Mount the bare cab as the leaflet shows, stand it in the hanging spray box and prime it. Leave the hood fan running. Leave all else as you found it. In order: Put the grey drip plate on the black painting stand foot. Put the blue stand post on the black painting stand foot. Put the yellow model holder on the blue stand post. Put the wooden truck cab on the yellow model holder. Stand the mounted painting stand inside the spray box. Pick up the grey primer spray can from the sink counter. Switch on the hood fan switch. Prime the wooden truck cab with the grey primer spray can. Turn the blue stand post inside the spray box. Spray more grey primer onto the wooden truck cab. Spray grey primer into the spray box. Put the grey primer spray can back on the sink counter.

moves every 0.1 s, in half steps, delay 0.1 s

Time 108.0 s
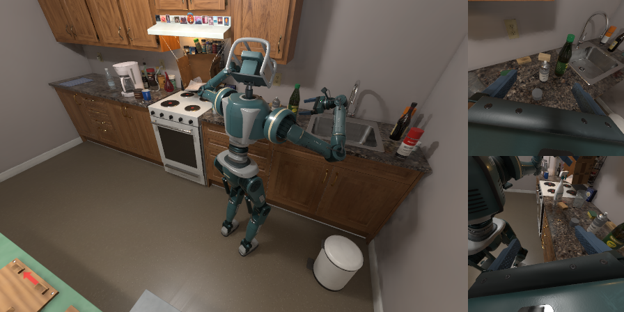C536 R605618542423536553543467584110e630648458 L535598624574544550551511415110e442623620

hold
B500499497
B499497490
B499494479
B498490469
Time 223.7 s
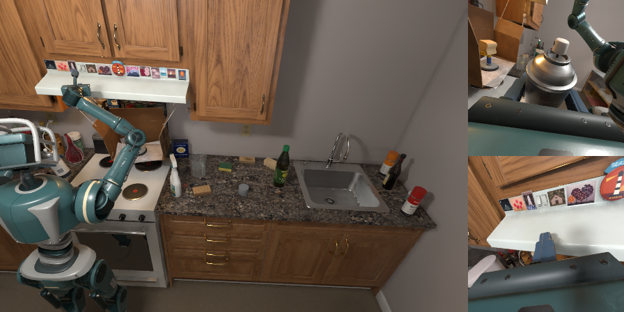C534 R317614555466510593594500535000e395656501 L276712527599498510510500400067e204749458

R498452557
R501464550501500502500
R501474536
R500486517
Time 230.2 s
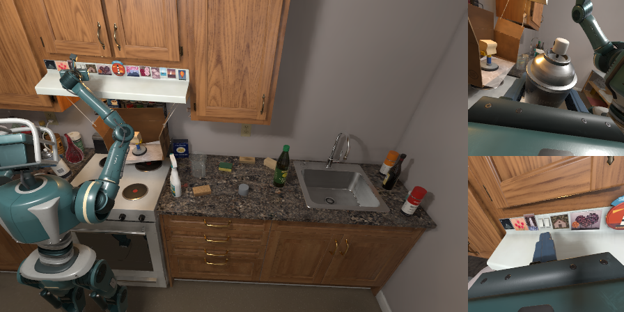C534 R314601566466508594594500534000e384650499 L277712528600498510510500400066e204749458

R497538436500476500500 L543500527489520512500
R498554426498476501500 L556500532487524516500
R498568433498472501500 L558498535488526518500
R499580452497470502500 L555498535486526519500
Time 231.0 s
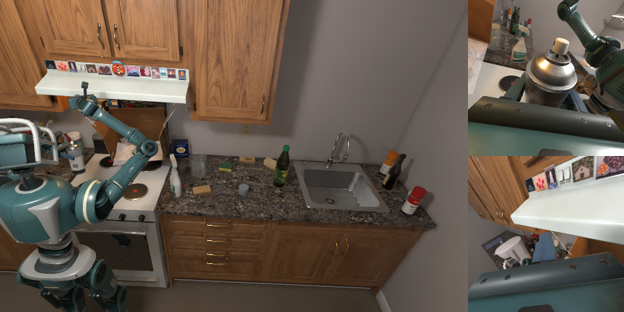C534 R314630547433510574574504567000e406672504 L298712541594519472476480405066e219737492

R512602499492474506500 L555498535486526519500
R513596501490474507500 L553496534485526517500
R514594503488474508500e543578478 L543496527489520512500
R515592504487474509500e543574471 L531496520492514510500
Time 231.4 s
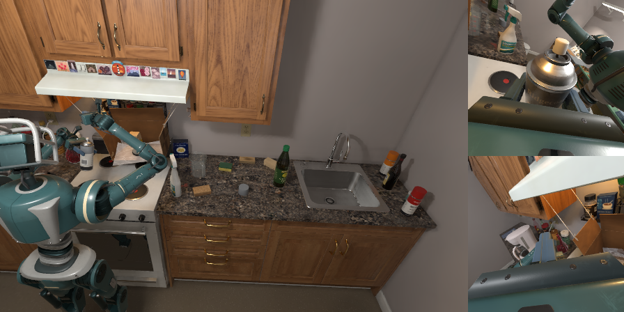C534 R316652547420510559560512579000e417692503 L310712548584526452461466414066e236725508

R516590506487476509500 L515498511
R518590509487480509500 L505498504499502503500
R520588511487484509500
R520590511488486511500
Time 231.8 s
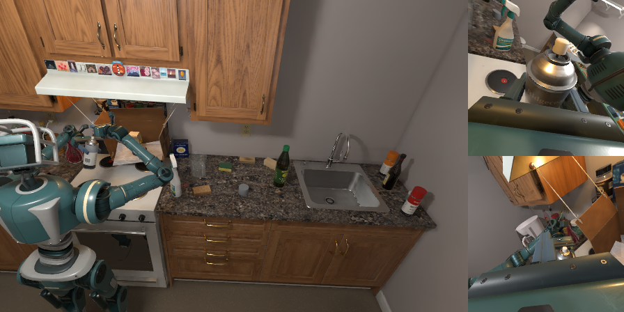C534 R320671549411509545545524586000e424707497 L313712550580528447459463417067e243720512

R520590511488488511500
R520586511488492511500
R517570510491498508500
R513550508495504506500
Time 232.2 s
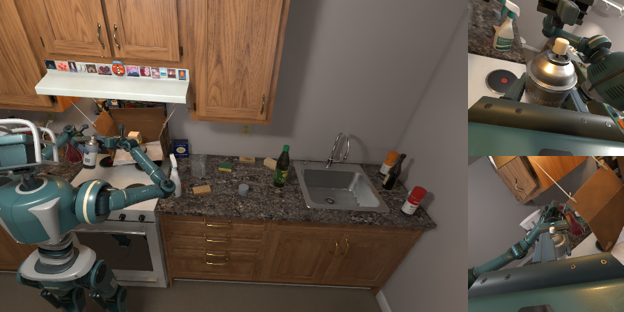C534 R325691552408505538537535586000e427723488 L313712550580528447459463417067e243720512

R505528504498506504500
hold
R500500500
hold
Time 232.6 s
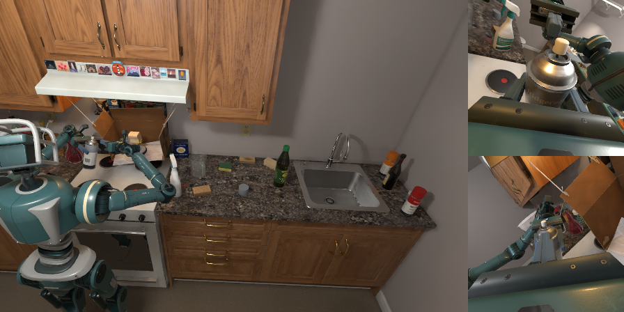C534 R326694553409503540539537585000e428725486 L313712550580528447459463417066e243720512

hold
hold
hold
hold
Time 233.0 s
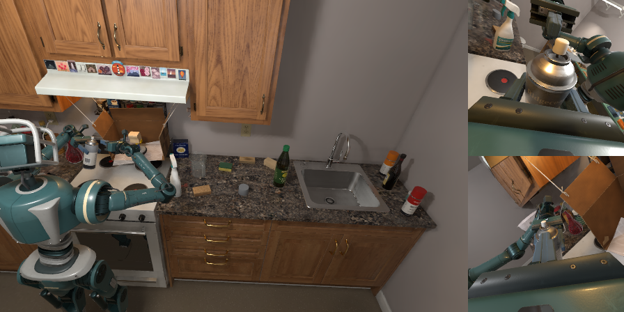C534 R326694553409503540539537585000e428725486 L313712550580528447459463417066e243720512

hold
hold
hold
hold
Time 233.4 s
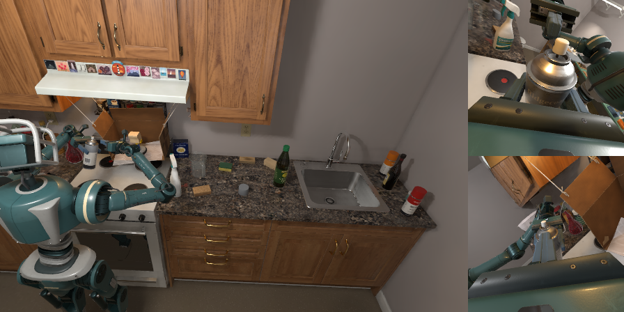C534 R326694553409503540539537585000e428725486 L313712550580528447459463417066e243720512

hold
hold
hold
hold
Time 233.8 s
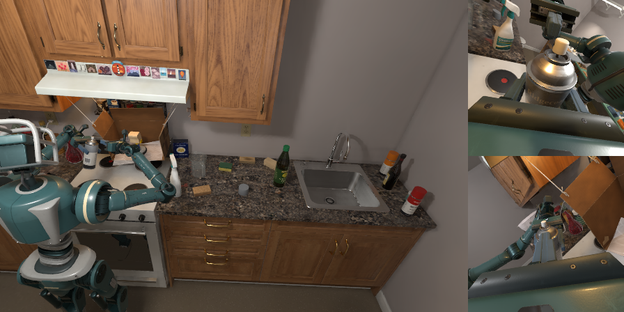C534 R326694553409503540539537585000e428725486 L313712550580528447459463417066e243720512

hold
hold
hold
hold
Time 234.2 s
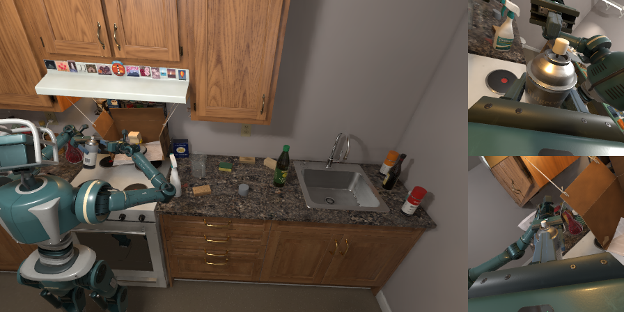C534 R326694553409503540539537585000e428725486 L313712550580528447459463417066e243720512

hold
hold
hold
hold
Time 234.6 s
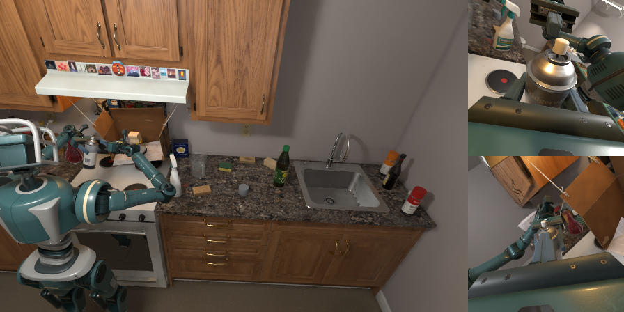C534 R326694553409503540539537585000e428725486 L313712550580528447459463417066e243720512

hold
hold
hold
hold
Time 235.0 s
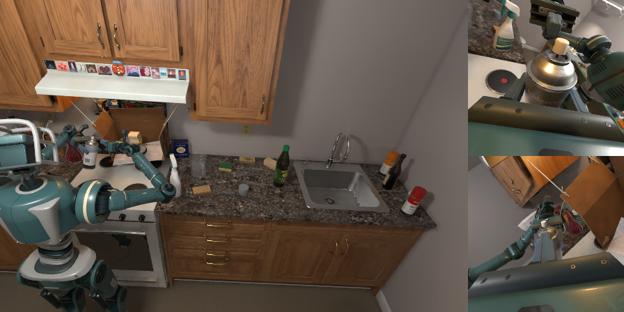C534 R326694553409503540539537585000e428725486 L313712550580528447459463417066e243720512

hold
hold
hold
hold
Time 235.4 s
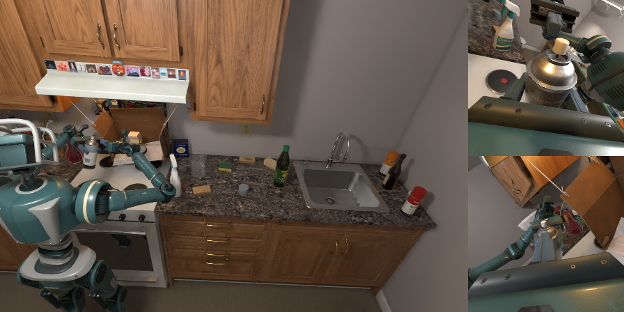C534 R326694553409503540539537585000e428725486 L313712550580528447459463417066e243720512

hold
hold
hold
hold
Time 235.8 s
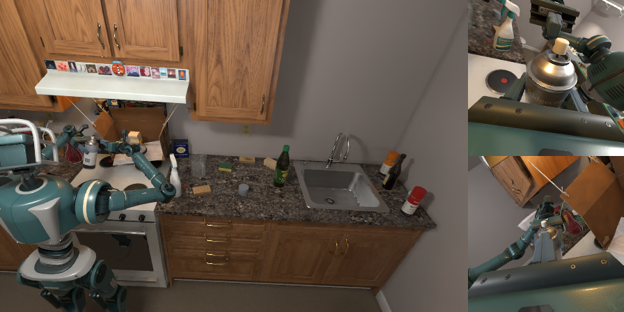C534 R326694553409503540539537585000e428725486 L313712550580528447459463417066e243720512

hold
hold
R488492508
R477482516
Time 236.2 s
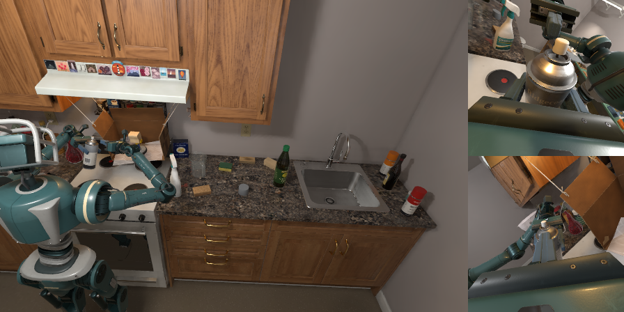C534 R326694553409503540539537584000e428725486 L313712550580528447459463417066e243720512

R461472524
R451468531498500501500
R446476530
R448490526
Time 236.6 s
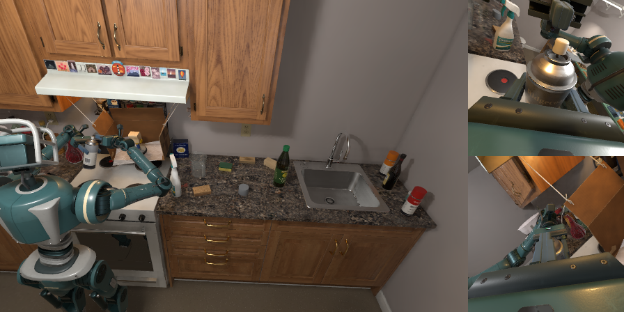C534 R317688558408503540538538584000e422722494 L313712550580528447459463417066e243720512

R460504516
R472514505
R485520496
R493524493
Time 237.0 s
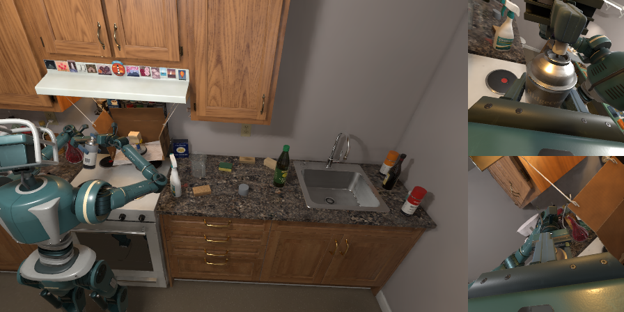C534 R309689561408503540538538584000e414721500 L313712550580528447459463417067e243720512

R494526492
R493524490
R494520492
hold
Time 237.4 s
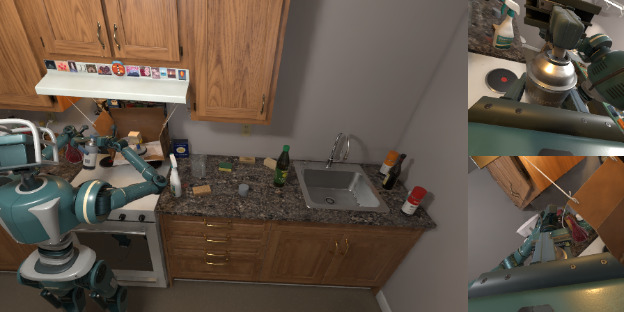C534 R309691561409501541539537584000e415723499 L312714550580528447459463417067e243721512

L501488502499500498500
hold
R495516493
L502486503
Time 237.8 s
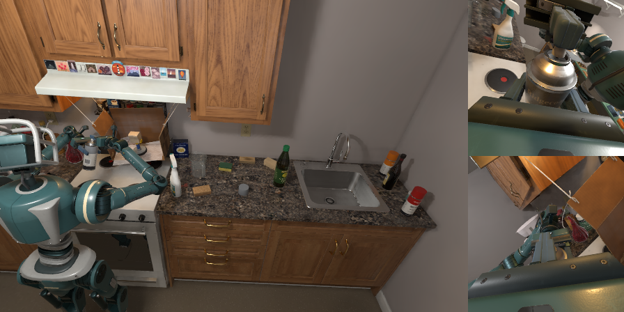C534 R309692561409501541538537584000e415724499 L312714550580528447458462417066e243721512

hold
hold
hold
hold
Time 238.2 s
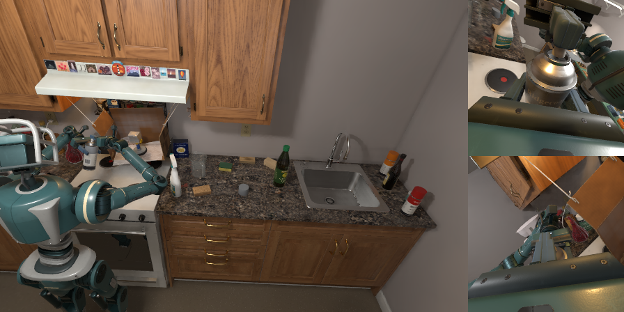C534 R309691561409501541539537584000e415724499 L312714550580528447458463417066e243721512

hold
hold
hold
hold
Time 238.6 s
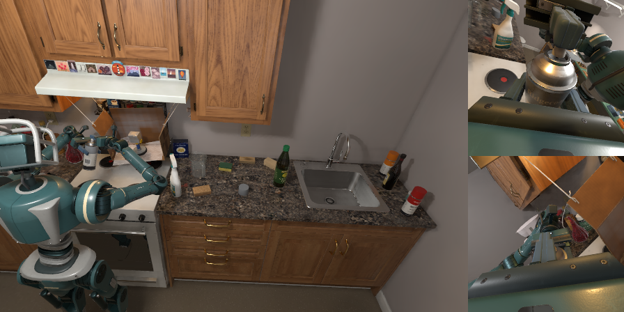C534 R309691561409501541539537584000e415724499 L312714550580528447458463417066e243721512

hold
hold
hold
hold
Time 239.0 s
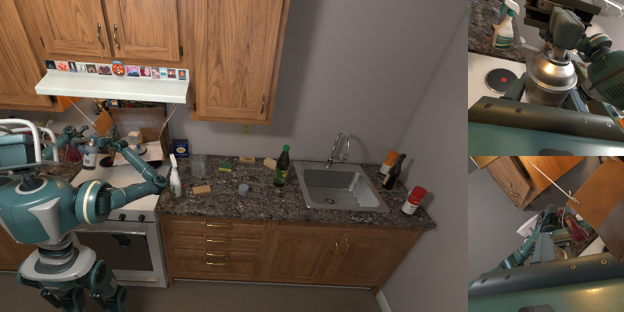C534 R309691561409501541539537584000e415724499 L312714550580528447458463417066e243721512

hold
hold
hold
hold
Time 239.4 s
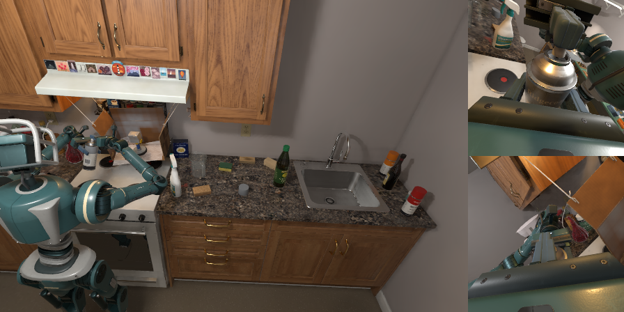C534 R309691561409501541539537584000e415724499 L312714550580528447458463417066e243721512

hold
hold
hold
hold
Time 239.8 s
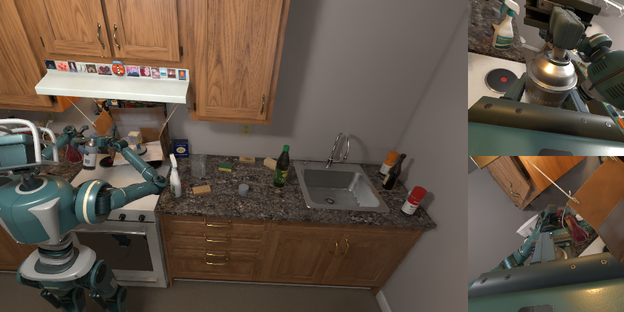C534 R309691561409501541539537584000e415724499 L312714550580528447458463417066e243721512

hold
hold
hold
hold
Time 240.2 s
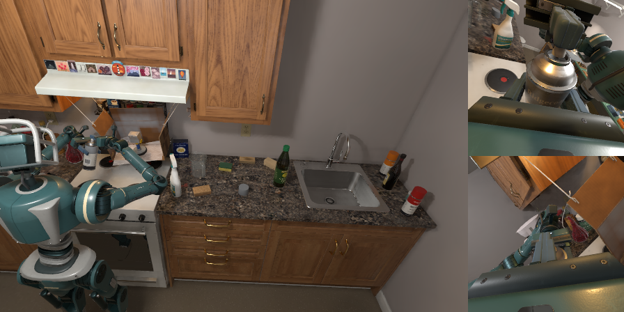C534 R309691561409501541539537584000e415724499 L312714550580528447458463417066e243721512

hold
hold
hold
hold
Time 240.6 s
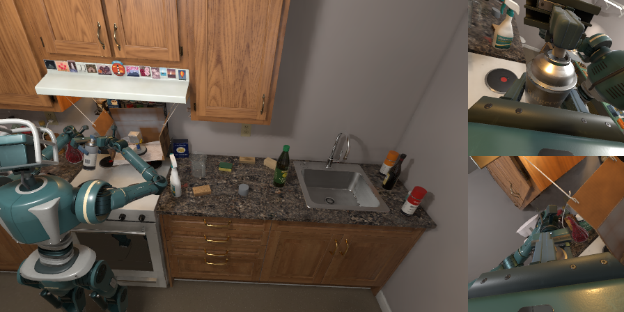C534 R309691561409501541539537584000e415724499 L312714550580528447458463417066e243721512

hold
R498506497
R498494501
R501486504
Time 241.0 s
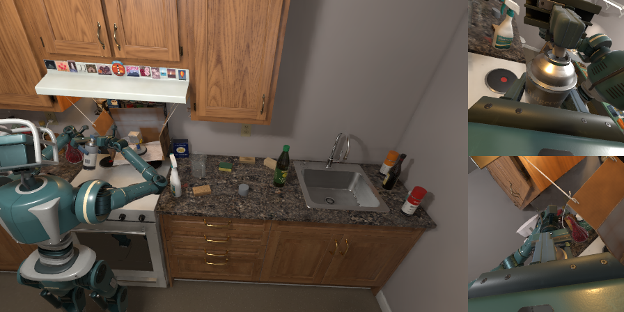C534 R309691561409502541538537584000e415723499 L312713550580528447458463417066e243721512

R503480505
R503482505
hold
hold
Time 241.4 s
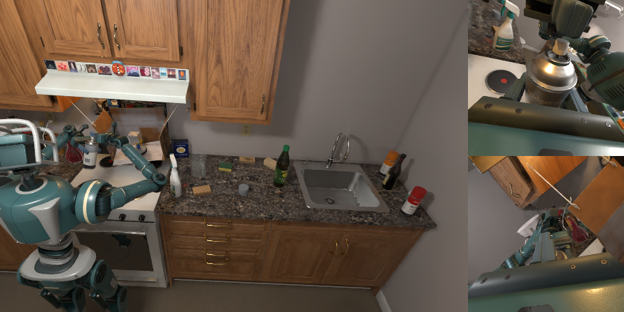C534 R309687562408503540538538584000e414721501 L313712550580528447458463417066e244720512

R502500499
hold
R503500498
R518498490
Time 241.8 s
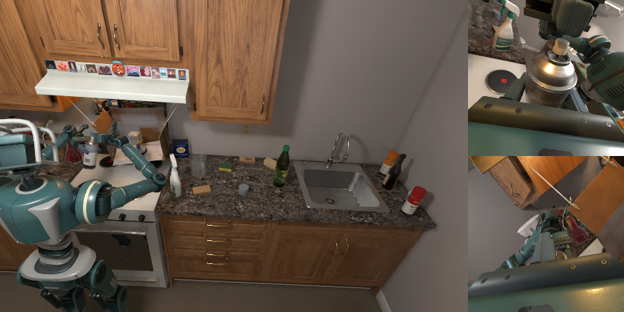C534 R309687562408503540538538584000e414721501 L313712550580528447458463417066e244720512

R537496487500500500510 L499498498
R558502489503502498507 L494498495503494501500
R568514500507506495511 L485500489504488499500
R564534522512510492500 L473502482507480500500
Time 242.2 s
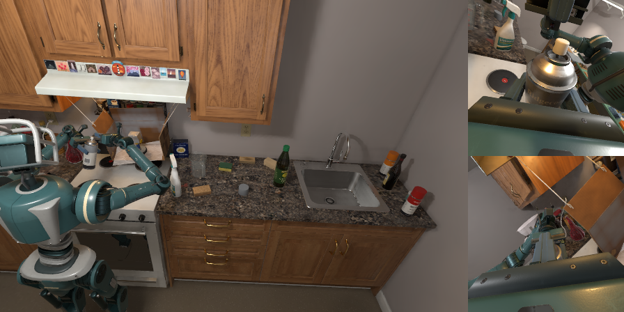C534 R319688560409504541540536584000e419721496 L312712550582529450461464415066e242721512

R557550544516512491518 L465502478509476499500
R556560556516514489500 L461502476510474500500
R554562557516516489518 L462502477510474500500
R557560558518516488500 L462502477512474499500
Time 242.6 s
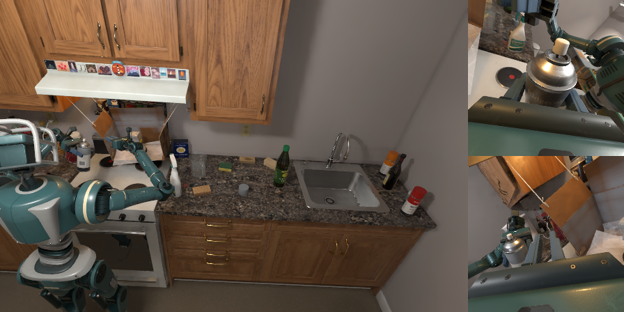C534 R331699569414505550550524583021e424726490 L305713545589532468477470407066e228728504

R556560556518516488508 L464502476509474499500
R556558556516516489500 L469500480507478500500
R556558556516516489507 L478500486506486498500
R557560558516516489500 L488500494504494499500
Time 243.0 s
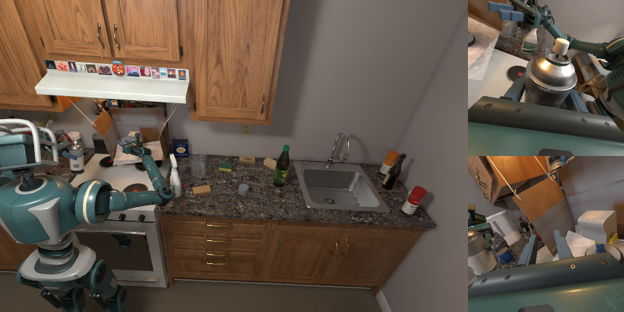C534 R343711581421505561561509579038e424732487 L298713541593533486494477403066e215733493

R557560558518516488508 L496500498500498500500
R557558558518516488500
R555556555516514489504
R545546544513512491500
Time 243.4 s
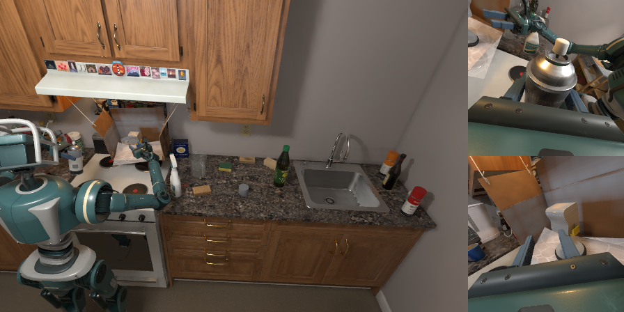C534 R355724594428503570569493572052e419739486 L297714540594533488496477403066e212733491

R533534531510510493500
R519516516
R506506505502502499500
hold
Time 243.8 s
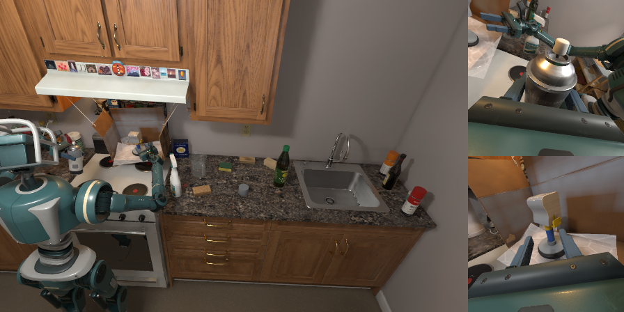C534 R361730600432502574573486567052e414743486 L297714540594533488495477403066e212733491

hold
hold
hold
hold
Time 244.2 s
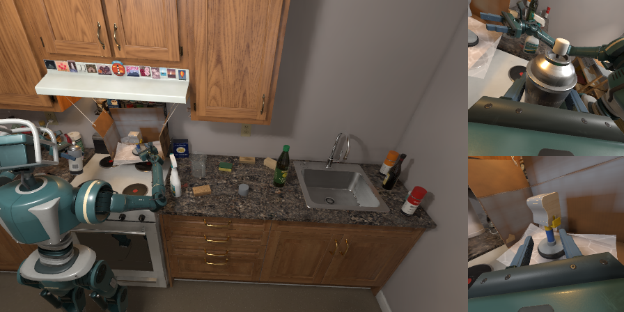C534 R361730600432502574573486567052e414743486 L297714540594533488495477403066e212733491

hold
hold
hold
R492504510
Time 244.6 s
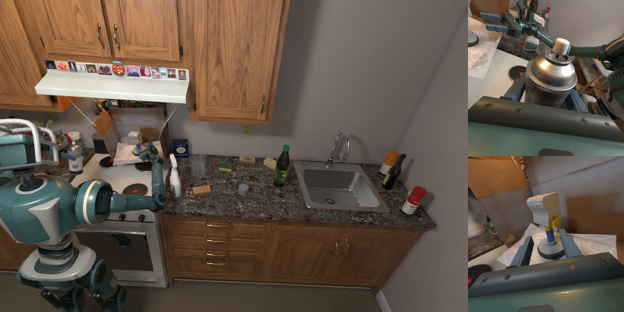C534 R361730600432502574573486567052e414743486 L297714540594533488495477403066e212733491

R484512523
R476520539
R471524546500502500496
R468520546
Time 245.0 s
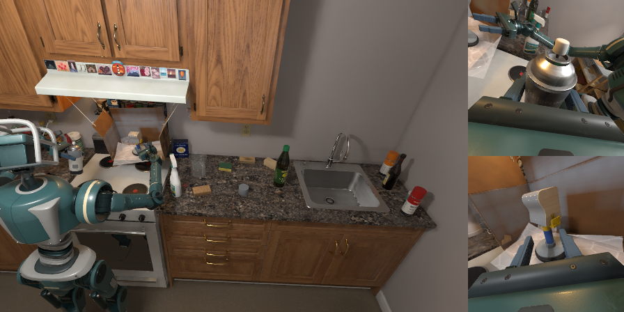C534 R357733606432502574573486567052e409743490 L297714540594533488495477403066e212733491

R470516540500500500494
R471510535
R473508531
R478504525
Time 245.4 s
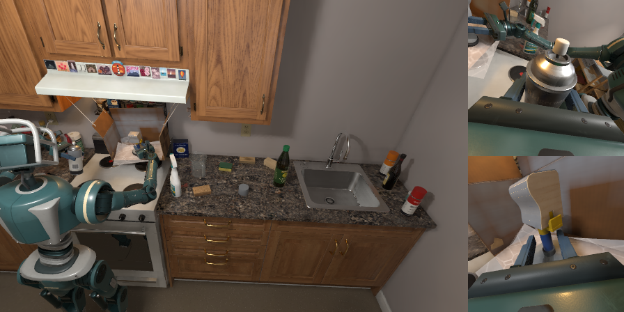C534 R350736615432502574573486567042e396740499 L297714540594533488495477403066e212733491

R485502517
R492500510
R498500504500502500497
hold
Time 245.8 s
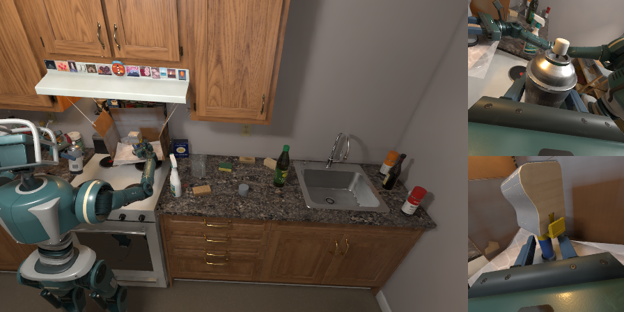C534 R348737617433502574573486567040e393739502 L297714540594533488495477403066e212733491

R502500499500500500460
hold
hold
R500500500
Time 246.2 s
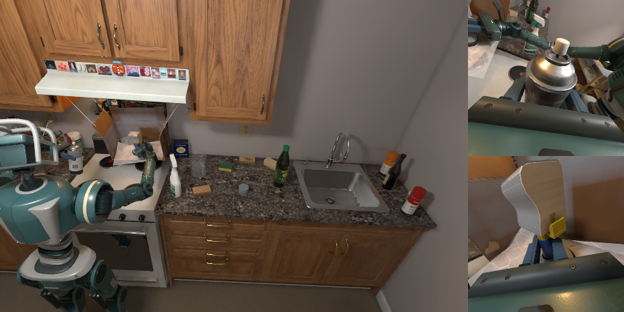C534 R348737617433502574573486567021e393739501 L297714540594533488495477403066e212733491

hold
hold
R499494498
R498486497503502501500
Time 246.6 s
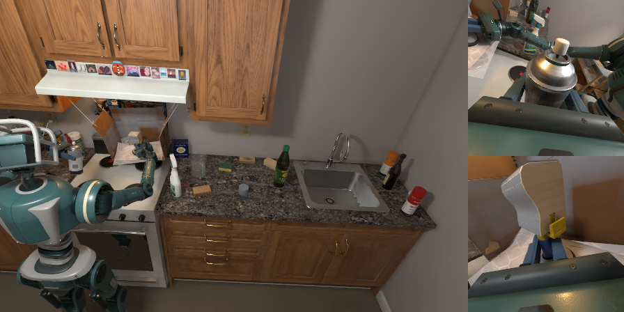C534 R348737617433502574573487567020e393739501 L297714540594533488495477403066e212733491

R501480497504510502500
R503476498506520505500
R505480497510526508500
R505486497511528509500
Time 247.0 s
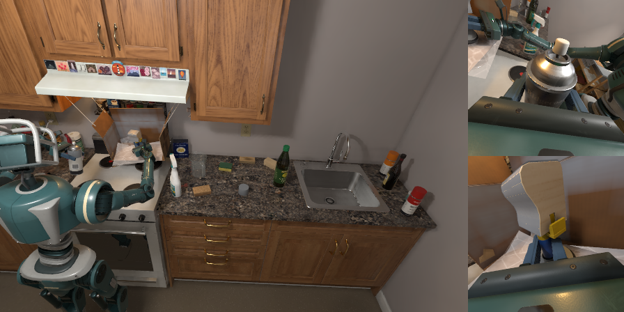C534 R348733617441498580580486559020e395741499 L297714540594533488495477403066e212733491

R508490497511530509500
R507490495510532508500e510506486
R505490497512530506500e532476500
R507490495512528506500e533468509
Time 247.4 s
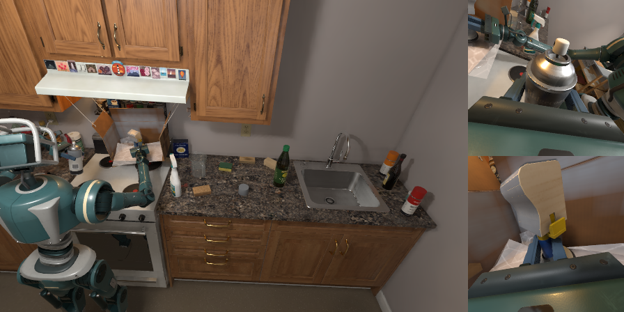C534 R349731616461488591592487538020e396745495 L297714540594533488495477403066e212733490

R513500498506532505500
R511496498506532505500
R508494497507532503500
R508496497507532503500
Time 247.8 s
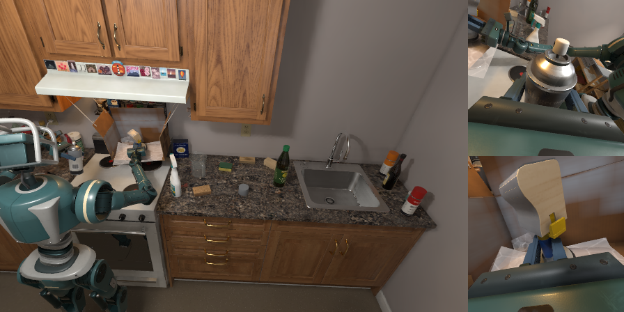C534 R351731616483482597598490516020e399741497 L297714540594533488495477403066e212733490

R508496497505534504500
R509498496503534505500
R509498496501534504500
R509498496501532504500
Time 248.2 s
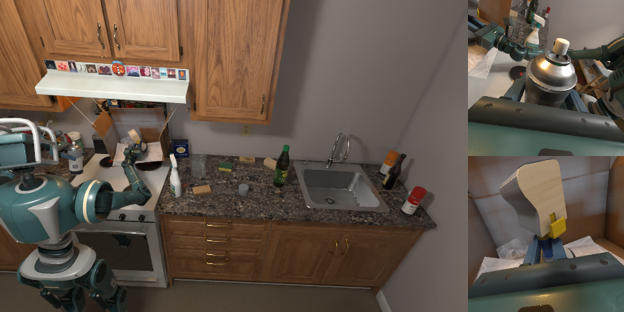C534 R353731615507479597599492491020e391744498 L297714540594533488495477403066e212733490

R509498496501532504500
R509500496499534506500
R509502496497534507500
R509500496496532505500
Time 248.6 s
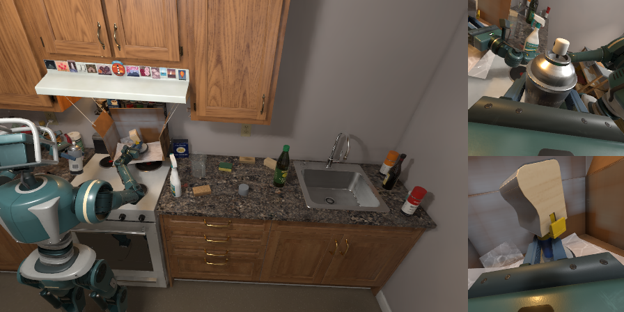C534 R355731614532481593594495467020e381744500 L297714540594533488495477403066e212733490

R509502496496532505500
R508502494497532507500
R507506495497532509500
R508510497496530508500
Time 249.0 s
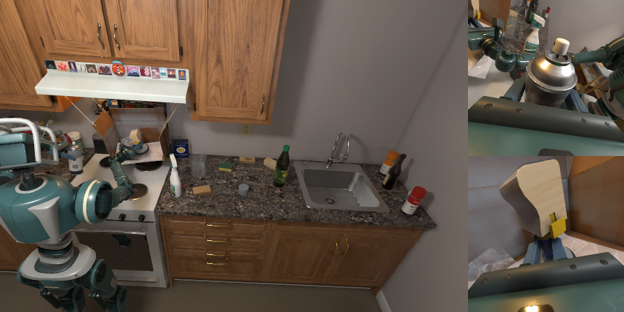C534 R357732613556486582582499443020e366738504 L297714540594533488495477403066e212733490

R506514498496522505500
R506518498498514504500
R504518499
R503512501
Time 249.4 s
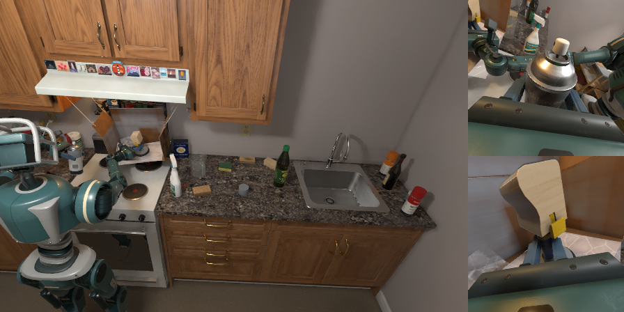C534 R359736613566489575575500434020e358733506 L297714540594533488495477403066e212733490

R500506500
hold
hold
R500504500500500500524
